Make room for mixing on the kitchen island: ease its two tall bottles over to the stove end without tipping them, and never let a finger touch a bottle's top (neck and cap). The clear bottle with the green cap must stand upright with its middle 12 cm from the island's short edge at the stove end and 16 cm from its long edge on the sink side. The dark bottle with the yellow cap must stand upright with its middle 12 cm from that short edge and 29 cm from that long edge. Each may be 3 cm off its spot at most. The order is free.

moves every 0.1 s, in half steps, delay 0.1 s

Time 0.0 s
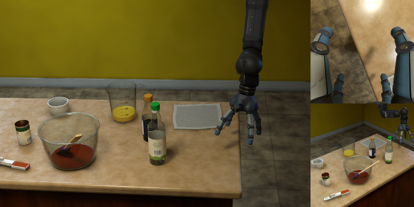C528 R565748659482597482465511593150t500414647i586500647m500586647r414500647e585709731

hold
R485496503497492503500t500504500i496500500m500496500r504500500
R462490507493478508500t500507500i493500500m500493500r507500500
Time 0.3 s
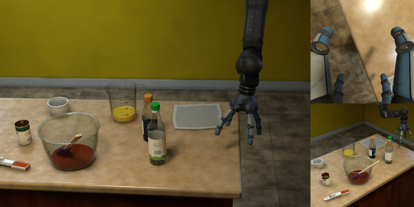C528 R564748659482597482465511593150t500414647i586500647m500586647r414500647e585709731

R437486514491464513500t500510500i490500500m500490500r510500500
R420482516489452519500t500510500i490500500m500490500r510500500
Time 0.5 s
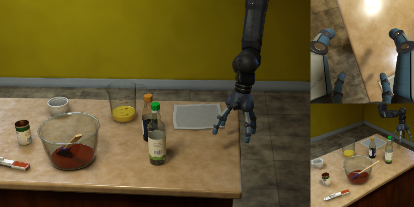C528 R559747660481596477455512589144t500419647i580500647m500580647r420500647e584710733

R412480516488448526500t500505500i499500500m500499500r501500500
R409482517487446531500t500506502i487500502m500487502r513500502
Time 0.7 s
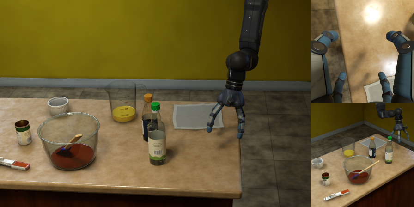C528 R550745661479593469439512578132t500426647i574500647m500574647r426500647e582712737

R416486515488452532500t500495500i500500499m500500499r501500500
R429490512491460532500t500498499i498500499m500498499r502500499
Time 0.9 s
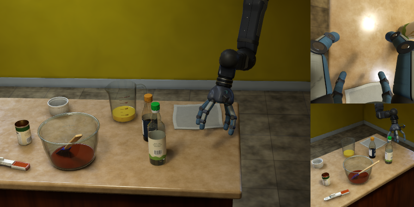C528 R540743662475588461424507564127t500428648i571500648m500571648r429500648e580714742

R440490509492464530500t500501498i502500498m500502498r498500498e499510528
R445494508494468529500t500505500i500500499m500499500r499500500e513512525
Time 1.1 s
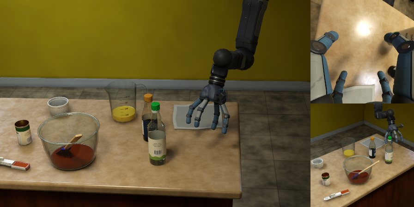C528 R533742663471584454415500553130t500425647i571500647m500571647r429500647e579715745

R449496507495474530500t500515501i479500501m500479501r520500501e514510520
R451498508497476531500t500502500i499500500m500499500r501500500
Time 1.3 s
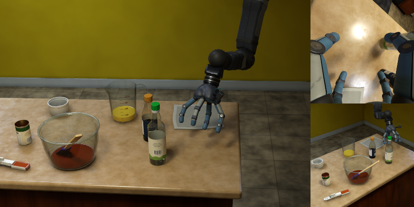C528 R528741663468580449410492543125t500429647i570500646m500570647r429500647e580716748

R447500507497476537500i503500500r498500499
R446502504497474543500m500510499
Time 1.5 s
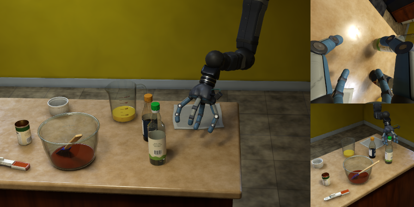C528 R522741664464575445408481535112t500434647i563500647m500562648r437500648e580717750

R449502501499474547500
R453502499500478545500
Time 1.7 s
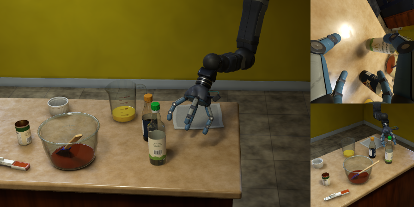C528 R517741664457568441410466526123t500430647i570500647m500569647r431500647e581717752

R466504497500484540500
R472502499500488534500
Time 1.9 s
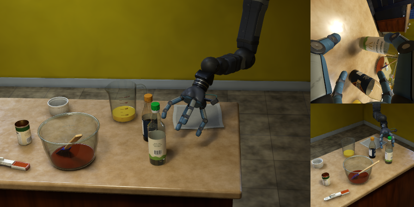C528 R512741664452561437414452519124t500430647i570500647m500570647r430500647e582718754

R482502500502492523500
R492500501501496511500
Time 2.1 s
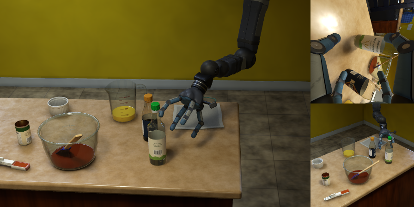C528 R509741664448556435420443516124t500430647i570500647m500570647r430500647e583718755

hold
R500500500
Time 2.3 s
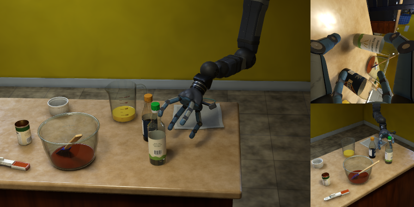C528 R508741664447554435421440515124t500430647i570500647m500570647r430500647e583719756

hold
R491504487
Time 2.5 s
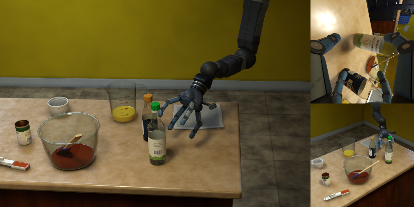C528 R508741663447554435421440515124t500430647i570500647m500570647r430500647e583719756

R473510466
R458516448
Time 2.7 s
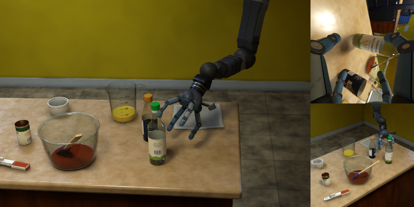C528 R507742662447554435421440515124t500430647i570500647m500570647r430500647e582718755

R450520438500502500500
R450522438
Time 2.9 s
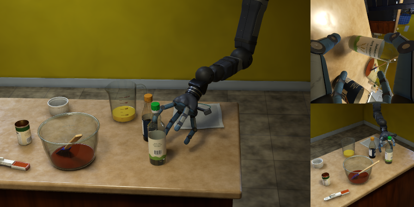C528 R502744656447554435421440515124t500430647i570500647m500570647r430500647e578716750

R455520442
R461518453
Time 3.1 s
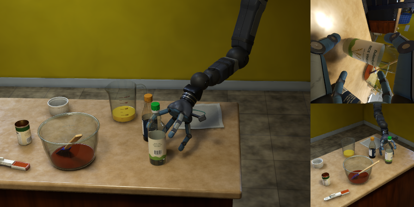C528 R497746649446554435421440516124t500430647i570500647m500570647r430500647e573712743

R467516461
R472514468
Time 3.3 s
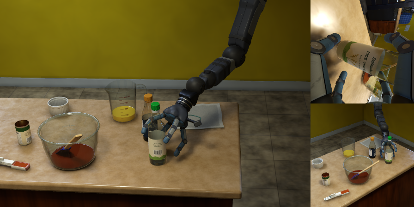C528 R493748644446554435421440516124t500430647i570500647m500570647r430500647e569708738

R477510475
R483508480
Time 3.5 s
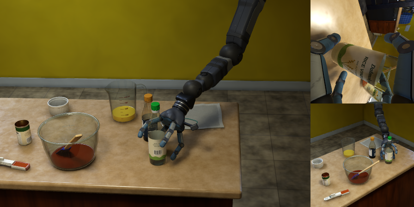C528 R490749641446554435421440516124t500430647i570500647m500570647r430500647e565704734

R489506485
R492504491
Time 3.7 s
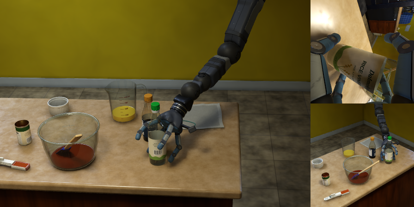C528 R488750639446554435421440516124t500430647i570500647m500570647r430500647e563701731

hold
hold
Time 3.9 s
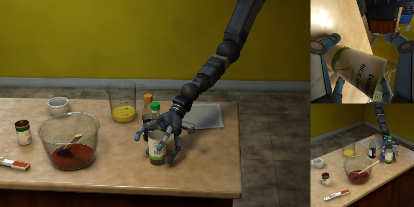C528 R487750638446554435421440516124t500430647i570500647m500570647r430500647e562700729

hold
Rt500507500i497500500m500497500r504500500
Rt500510500i493500500m500493500r507500500
Rt500513500i490500500m500490500r510500500
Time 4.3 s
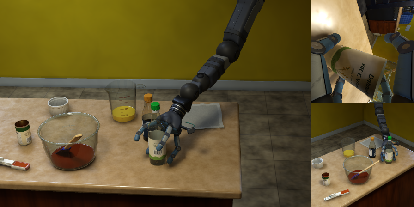C528 R487750638446554435421440516122t500431647i570500647m500570647r430500647e562699729

Ri489500500m500489500r511500500
Ri489500500m500489500r512500500
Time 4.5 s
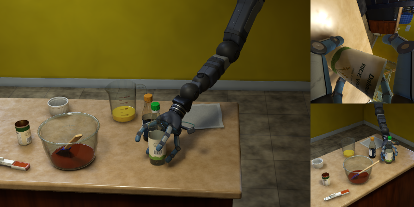C528 R487750638446554435421440516109t500439647i565500647m500564647r436500647e562699729

Rt500502500i488500500m500488500r512500500
Rt500503500i488500500m500488500r512500500
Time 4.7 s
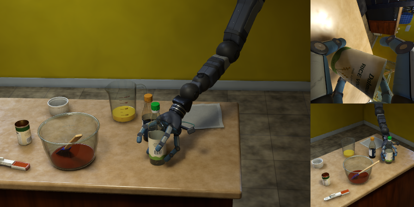C528 R487750638446554435421440516098t500444647i558500647m500558647r443500647e562699729

Rt500505500i488500500m500488500r512500500
Rt500507500i488500500m500488500r499500500
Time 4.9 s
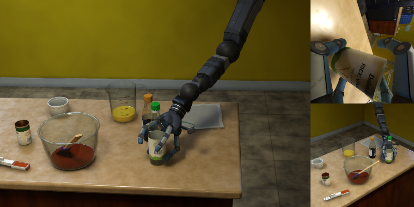C528 R487750638446554435421440516090t500445647i551500647m500551647r449500647e562699729

Rt500499500i488500500m500488500
Ri488500500m500488500
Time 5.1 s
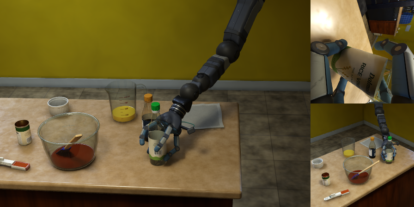C528 R487751638446554435421440515081t500447647i545500647m500544647r451501647e562700729

Ri488500500m500488500
Ri495500500m500488500
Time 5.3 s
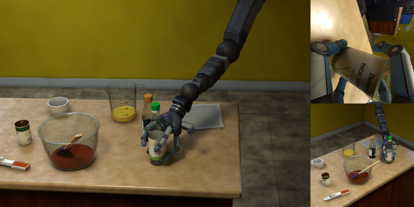C528 R487750638446554435421440516075t500446647i538500647m500537647r448501647e562699729

Rt500505499i496500498m500496498r507500499
R500502500t500513499i488501495m500489495r517500498
